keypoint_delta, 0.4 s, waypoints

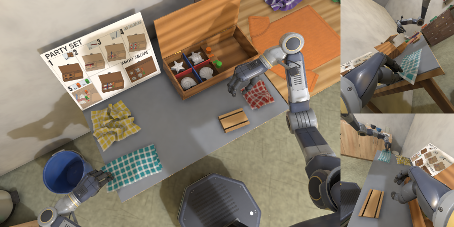R 257 763 343, -14 92 -37, -97 -20 -14, 29, tips 15 24 124, 23 69 125, 7 69 125, -10 40 66, -21 39 59. L -267 919 28, 47 77 44, -56 64 -52, 0, tips 15 -39 125, 24 -53 126, 6 -53 126, -10 -40 66, -21 -39 60. Base. Camera 946, -1 95 32, 100 1 0

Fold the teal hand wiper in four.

R499500500505501500496499499t500501500i500500500m500500500r500500500l500500500 L500500500498503498503497503t501489497i499508498m499506498r500500499l500500499 B500500500
